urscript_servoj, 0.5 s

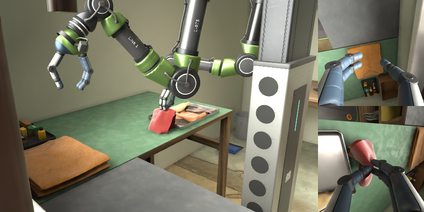R joints -27 1 97 -9 -99 -66, 429 14 111, 1 52 -85, -4 85 52, 0, tips 0 -6 146, 12 8 147, -12 6 148. L joints 58 3 135 -14 -92 -168, 272 586 355, 3 13 -99, 23 96 14, 40, tips 0 29 145, 12 -28 147, -12 -28 147. Torso joints 725. Base. Camera -462 975 534, 66 -68 -30, -72 -69 -1
servoj([-0.4779, 0.0127, 1.6875, -0.1497, -1.7366, -1.1478]) # right
rq_move(255) # right
set_thumb([0.000, -0.006, 0.146]) # right
set_index([0.012, 0.008, 0.147]) # right
set_middle([-0.012, 0.006, 0.148]) # right
servoj([1.0129, 0.0587, 2.3647, -0.2368, -1.6107, -2.9281]) # left
rq_move(174) # left
set_thumb([0.000, 0.029, 0.145]) # left
set_index([0.012, -0.028, 0.147]) # left
set_middle([-0.012, -0.028, 0.147]) # left
set_torso([0.725])
set_base([0.000, 0.000, 0.0000])

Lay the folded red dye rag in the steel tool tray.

servoj([-0.4398, -0.0074, 1.6839, -0.1458, -1.7026, -1.1806]) # right
set_thumb([0.000, 0.013, 0.136]) # right
set_index([0.012, -0.007, 0.140]) # right
set_middle([-0.012, -0.010, 0.140]) # right
set_base([0.000, 0.000, -0.0002])
